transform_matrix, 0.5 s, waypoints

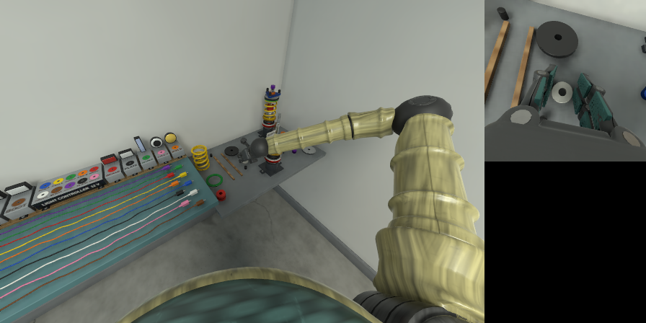R 811 -159 752, 65 17 -74, 25 -97 1, 41. Base. Camera 132 -17 1342, 73 -14 -67, -19 -98 0
matrix: 0.714 0.254 0.652 0.811 0.193 -0.967 0.166 -0.159 0.673 0.007 -0.740 0.752; gripper: 0.041
base: 0.000 0.000 0.000

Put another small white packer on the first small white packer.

matrix: 0.714 0.254 0.652 0.811 0.193 -0.967 0.165 -0.159 0.673 0.008 -0.740 0.766; gripper: 0.027
